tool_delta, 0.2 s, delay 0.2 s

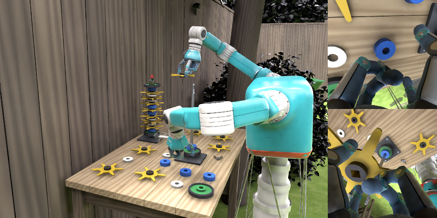R 131 149 1430, -18 98 -8, 92 14 -36, 22, tips 0 -53 124, -11 0 104, 0 -18 79, -53 0 124. L 71 464 1088, 13 94 31, -41 -23 88, 32, tips 0 63 123, -11 0 103, 0 17 79, -61 0 123. Base. Camera 543, 0 22 97, 100 -1 0

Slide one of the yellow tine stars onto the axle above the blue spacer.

R458517474496495466485t500507500i500500500m500500500r510500500 L526460491498502491501i500500500m500499501r500500500 B500500500
